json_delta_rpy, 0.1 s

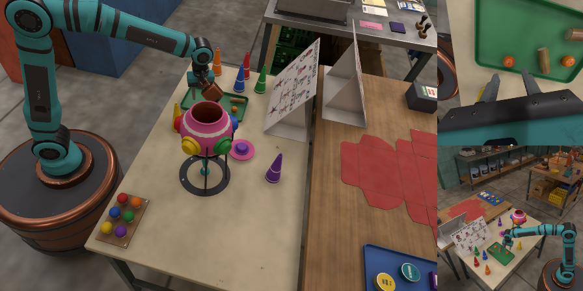R 732 -74 90, 0 0 -100, 99 -16 0, 47. Base. Camera 441 -1003 928, 25 59 -77, 94 -33 6

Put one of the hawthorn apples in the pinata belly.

{}
